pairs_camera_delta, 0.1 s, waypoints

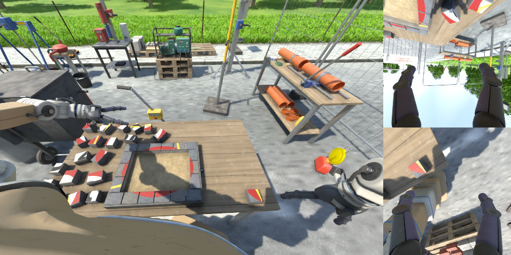R 381 260 413, 0 68 73, 88 35 -32, 126, tips 0 -74 146, 0 74 147. L -336 -61 643, 83 5 55, -43 -58 70, 126, tips 0 75 146, 0 -74 147. Base. Camera 1486, 0 -68 -73

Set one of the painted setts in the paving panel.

R: position x=-1 y=+1 z=+0 thumb thumb_x=+0 thumb_y=+0 thumb_z=+0 index index_x=+0 index_y=+0 index_z=+0 | L: position x=+81 y=+42 z=+36 rotation rx=-27.6 ry=-9.5 rz=-0.7 index index_x=+0 index_y=+0 index_z=+0 | base forward=+0 left=+0 turn_left=-0.1
